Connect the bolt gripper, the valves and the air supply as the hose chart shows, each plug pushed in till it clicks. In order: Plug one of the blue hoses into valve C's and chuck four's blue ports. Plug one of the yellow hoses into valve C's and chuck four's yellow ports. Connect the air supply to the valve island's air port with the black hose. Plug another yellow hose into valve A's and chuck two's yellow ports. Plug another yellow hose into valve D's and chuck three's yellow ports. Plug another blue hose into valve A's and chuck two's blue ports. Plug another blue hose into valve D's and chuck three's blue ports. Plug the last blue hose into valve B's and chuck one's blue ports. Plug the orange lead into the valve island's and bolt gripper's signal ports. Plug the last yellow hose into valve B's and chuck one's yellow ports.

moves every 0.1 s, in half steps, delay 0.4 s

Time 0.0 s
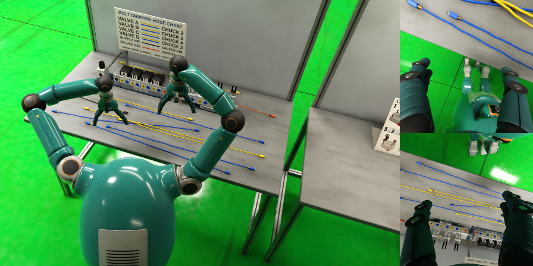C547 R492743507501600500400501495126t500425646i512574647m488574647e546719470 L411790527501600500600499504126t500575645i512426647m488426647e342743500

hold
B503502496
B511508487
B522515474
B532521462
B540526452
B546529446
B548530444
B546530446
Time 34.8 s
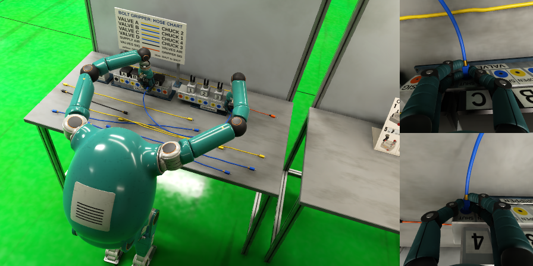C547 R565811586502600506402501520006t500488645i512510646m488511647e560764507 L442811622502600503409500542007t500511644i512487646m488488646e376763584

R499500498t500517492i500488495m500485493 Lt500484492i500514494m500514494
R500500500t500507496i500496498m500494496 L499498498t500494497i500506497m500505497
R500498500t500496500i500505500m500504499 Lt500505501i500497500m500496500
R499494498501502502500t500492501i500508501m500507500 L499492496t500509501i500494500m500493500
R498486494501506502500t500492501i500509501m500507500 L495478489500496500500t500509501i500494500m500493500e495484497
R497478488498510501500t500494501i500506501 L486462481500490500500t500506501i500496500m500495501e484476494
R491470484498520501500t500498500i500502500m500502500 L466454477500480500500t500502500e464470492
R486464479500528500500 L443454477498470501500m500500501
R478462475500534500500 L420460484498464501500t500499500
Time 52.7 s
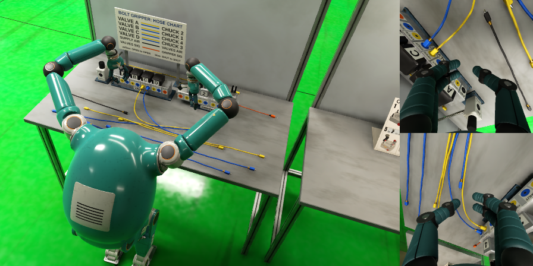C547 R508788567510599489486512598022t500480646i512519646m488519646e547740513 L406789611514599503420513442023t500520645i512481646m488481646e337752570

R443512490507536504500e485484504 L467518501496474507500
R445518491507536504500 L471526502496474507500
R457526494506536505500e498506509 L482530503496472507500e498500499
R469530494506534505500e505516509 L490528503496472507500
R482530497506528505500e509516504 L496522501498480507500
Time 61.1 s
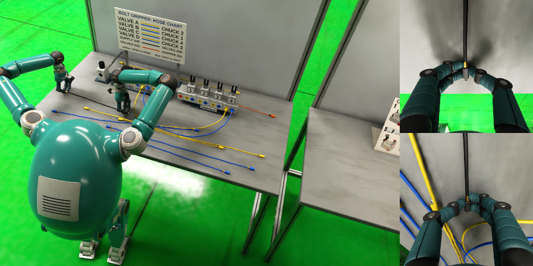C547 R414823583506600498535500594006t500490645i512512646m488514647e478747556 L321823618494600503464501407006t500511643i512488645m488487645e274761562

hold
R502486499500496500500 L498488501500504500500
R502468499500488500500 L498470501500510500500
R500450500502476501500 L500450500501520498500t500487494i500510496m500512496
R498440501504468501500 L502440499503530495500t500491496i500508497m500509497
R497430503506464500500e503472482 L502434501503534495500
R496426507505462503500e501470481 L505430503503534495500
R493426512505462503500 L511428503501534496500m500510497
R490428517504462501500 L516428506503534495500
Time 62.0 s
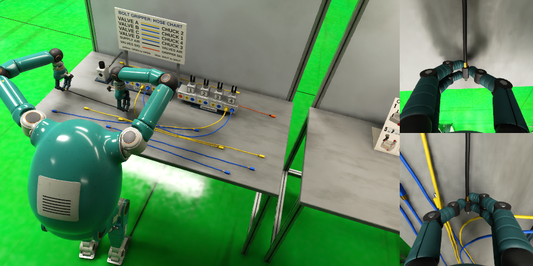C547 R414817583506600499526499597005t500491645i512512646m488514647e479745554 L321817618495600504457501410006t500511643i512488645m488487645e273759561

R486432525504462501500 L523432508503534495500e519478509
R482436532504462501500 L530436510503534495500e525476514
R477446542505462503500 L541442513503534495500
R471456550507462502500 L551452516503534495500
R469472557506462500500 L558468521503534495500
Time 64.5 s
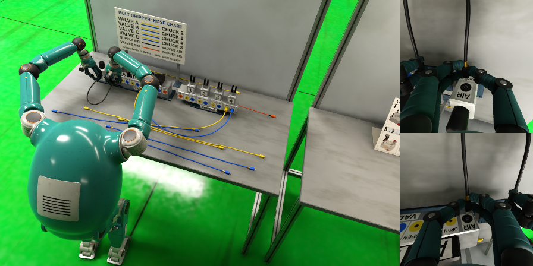C547 R391811629483597516404480518005t500491645i512512646m488515647e455760568 L364812637525597500409523534007t500511643i512488645m488487646e301766582

R502498508496506501500 L502500508502502499500
R504498515493510504500 L506498515504502499500
R505500517495508504500 L508498519e516494504
R504502515496504501500 L507498517
R504500513 L506498515
R503498512 L504500513
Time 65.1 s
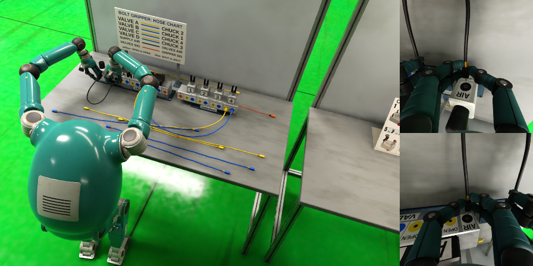C547 R391811630483597514404480521005t500491645i512512646m488515647e454760568 L365812638525597500409524535007t500511643i512488645m488487646e301766582

R503500512502500499500 L504500513502500501500
R504502513504500499500 L503500512
R504500515 L504500513504500499500t500488495i500510497m500512495
R507500517504502499500 L505502517t500486494i500511496m500514495
R508502521 L506502519504500499500t500484492i500513495m500515493
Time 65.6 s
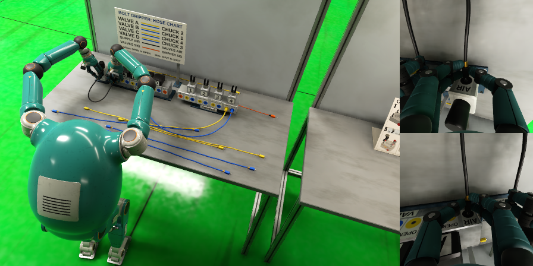C547 R392811633482598512405480524005t500491645i512512646m488515647e450762569 L366811642525597501409523535007t500511643i512488645m488487646e306766583

R509502522504500499500 L506502521
L504502522504498499500t500484492
L503502518
R508500512 L502502508
R503500503498502501500 L501502502498498499500
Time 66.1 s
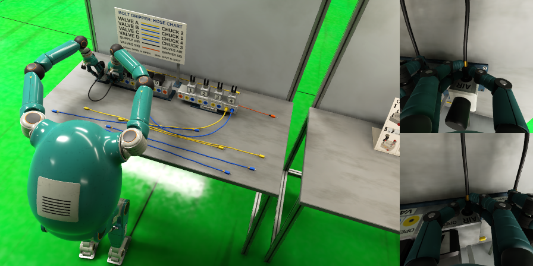C547 R392811635483598513405480523005t500491645i512512646m488514647e448762569 L366811643525597502410523536006t500511643i512488645m488487646e308766584

R502500499497502503500 L499502498
R501500496 L499500496496500501500
R501498496498500501500 L499500496
Lt500489496i500509497m500511496
Lt500488494i500510496m500512495
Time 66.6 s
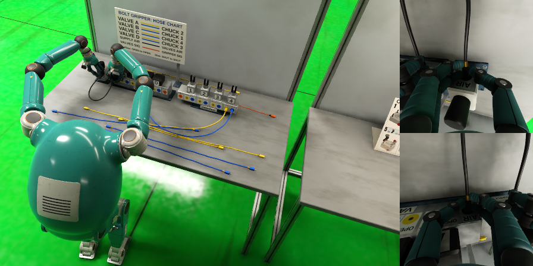C547 R393811636483598513405480523005t500491645i512512646m488514648e448762569 L367811644525597502409523535006t500511643i512488645m488487646e308766584

Lt500485493i500512495m500514494
Lt500483491i500514494m500516493
Lt500483492
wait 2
R499500498t500517491i500487494m500483492 L499500498t500486493i500511495m500514494
R500500500t500506496i500495497m500492496 L500500500t500495497i500504498m500506497
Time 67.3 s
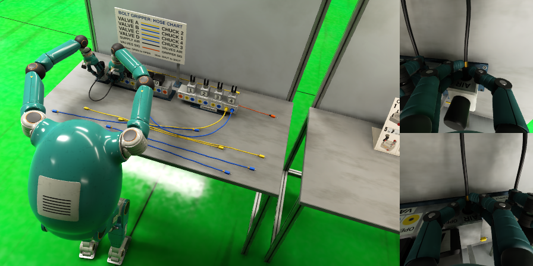C547 R393811635482598512405479524005t500491645i512512646m488515648e448762569 L367811644525597501409523535006t500511644i512489645m488487646e308766584

R500498500t500494500i500504500m500501498 L500498500t500505501i500496501m500497500
R501492498t500490501i500507500m500504499 L498494499t500509502i500493502m500494501
R502478487500504500500t500489501i500508501m500504499 L494484493500496500500t500509502i500492501m500494500
R505464476498510501500t500493501i500505501m500504500 L490474486498488501500
R513454459498518499500t500498500m500502500e541460484 L484464475497478503500t500502500i500498500m500498500
R526450447496526499500e555452480 L478460467495470504500
R545454439495530497500m500499500 L468458461495464504500
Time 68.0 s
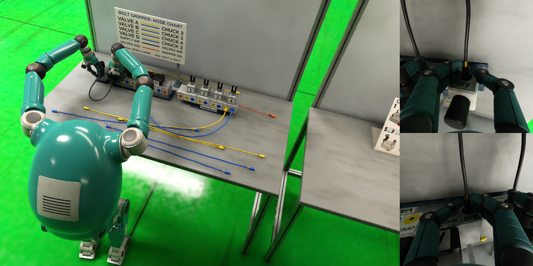C547 R393810635482598512405480524016t500484645i512516646m488517646e448762569 L366810644525597500409523535016t500517645i512484646m488483647e308766584

R558462435493530498500 L461464459495462504500
R569468436494530500500 L457466458495464504500e449474469
R574474439494530500500 L452472458493464504500
R576478440493530498500 L448474457493464504500
R577480442493530498500e571480452 L446478459495464504500
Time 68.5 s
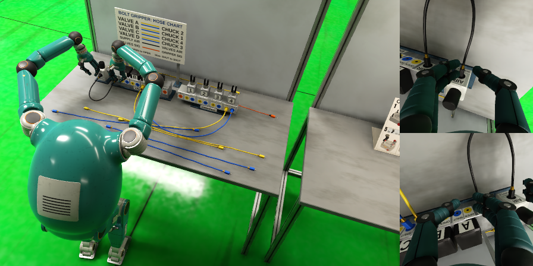C547 R400798622486598513412482544023t500480645i512519647m488519646e461753564 L360801636522598503403521510023t500520645i512481647m488480647e300760580

R579484444493530498500e570484448 L445480460495464504500
R582486445493530498500e567488445 L445484460493462504500
R582488447493530498500e563492444 L443486462493462504500
R582490447494530500500e562496440 L441488463495464504500
R584492446494530500500 L441490463495464504500
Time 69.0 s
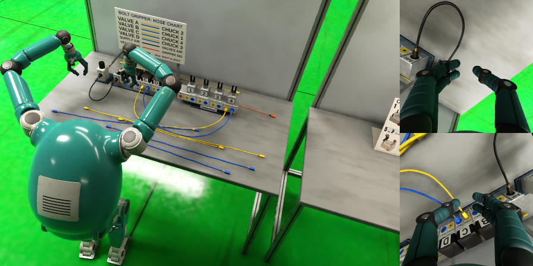C547 R421792606490599512428484568022t500480645i512519647m488519646e482747553 L347793625517598506405518476023t500520645i512481647m488480647e287755571

R585492448493530498500 L442492465495464504500
R583494449493530498500 L440492465495464504500
R583496449493530498500 L438494466495464504500
R585498450495530497500 L438496466493464504500
R585500450495530497500 L440500465493464504500
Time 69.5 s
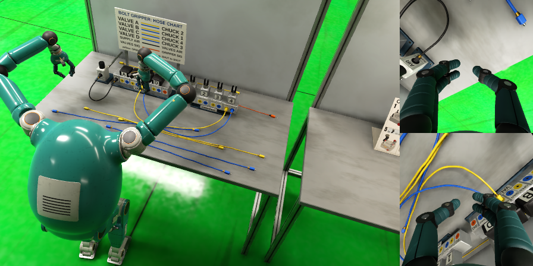C547 R444789592493599509450489586022t500480645i512519647m488519646e500746538 L331790614511599506418513444023t500520645i512481647m488480647e275754560

R587504450493530498500e536512429 L439504468495464504500
R586506452493530498500 L439506468495464504500
R586510452496530499500 L439512468495464504500
R584516453494530500500 L442518471495462504500
R574522460493530498500 L452526477493462504500
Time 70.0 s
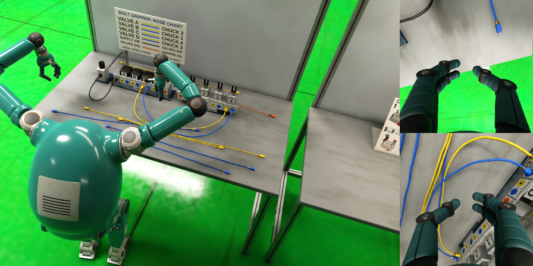C547 R467788579497600506476493597022t500480645i512519647m488519646e513749520 L315789604506600505441508420023t500520645i512481647m488480647e265755549

R561528468495530497500 L461532482493466504500
R540532480495524497500 L476530490495474504500
R522528489496516499500 L490524495499480502500
R507518496498508499500 L498514499
R502506499 L498506501
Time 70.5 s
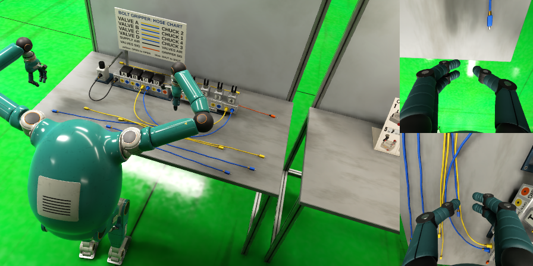C547 R489793567499600502504498600022t500480645i512519647m488519646e521755502 L300794597502600501472502404023t500520645i512481647m488480647e258757538

hold
hold
hold
B499498499
B498493497
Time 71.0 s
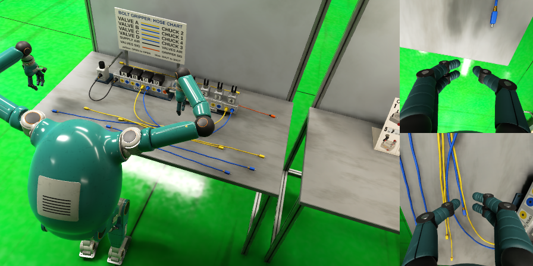C547 R493797565500600500514500599022t500480645i512519647m488519646e522757498 L297798596500600500483501401023t500520645i512481647m488480647e257758535

B497486495
B496481493
B494476491
B493472489
L501498498500498500500 B492469487
B492466486
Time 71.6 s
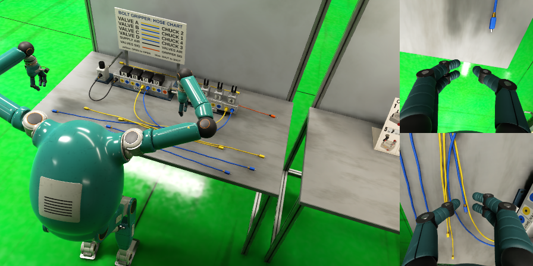C547 R498797562500600500515500599022t500480645i512519647m488519646e525757496 L302798595501600500482500402023t500520645i512481647m488480647e260758535

B492464486
B491464486
B491464486
B491465486
B492467487
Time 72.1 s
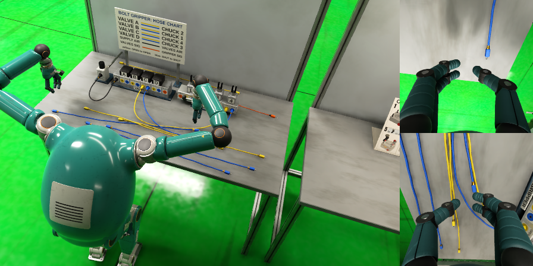C547 R519797549500600500520500598022t500480645i512519647m488519646e544757480 L326798592501600500478500402023t500520645i512481647m488480647e282758534

B493470488
B494474490
B494478491
B496482493
B497488495
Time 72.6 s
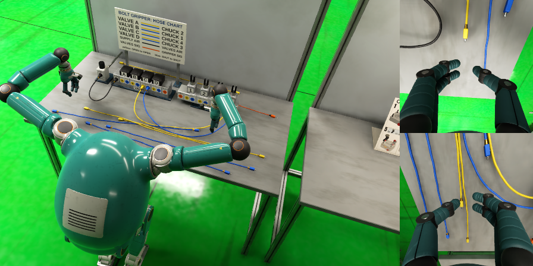C547 R539797536500600500525500597022t500480645i512519647m488519646e558757468 L348798587500600500474500404023t500520645i512481647m488480647e299758532

L499502502 B499494498
hold
hold
R500500500
hold
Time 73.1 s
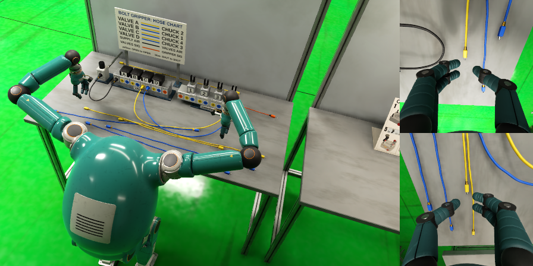C547 R550797528500600500527500596022t500480645i512519647m488519646e569757458 L360798584500600500471500404023t500520645i512481647m488480647e312758530

hold
hold
hold
R502510499 L502510501
R504522501 L504522501
